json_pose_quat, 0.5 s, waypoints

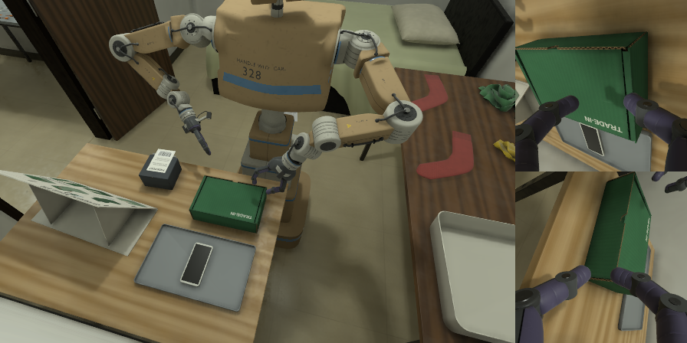R 275 -205 107, 57 64 -51, 54 18 82, 18, tips 0 -18 145, 0 17 145. L 401 45 129, 15 -53 -84, 13 85 -51, 43, tips 0 30 146, 0 -29 147. Base. Camera 914 157 895, -59 -15 -79, -24 97 0
{"right": {"position": [0.275, -0.205, 0.107], "rotation": [0.107, 0.420, 0.762, 0.482], "gripper": 0.018, "thumb": [0.000, -0.018, 0.145], "index": [0.000, 0.017, 0.145]}, "left": {"position": [0.401, 0.045, 0.129], "rotation": [0.089, 0.041, 0.957, -0.272], "gripper": 0.043, "thumb": [0.000, 0.030, 0.146], "index": [0.000, -0.029, 0.147]}, "base": [0.000, 0.000, 0.000]}

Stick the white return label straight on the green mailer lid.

{"right": {"position": [0.255, -0.320, 0.103], "rotation": [0.180, 0.447, 0.717, 0.505], "gripper": 0.024, "thumb": [0.000, -0.020, 0.146], "index": [0.000, 0.020, 0.146]}, "left": {"position": [0.407, 0.045, 0.152], "rotation": [0.073, 0.029, 0.950, -0.301]}, "base": [0.000, 0.000, -0.001]}
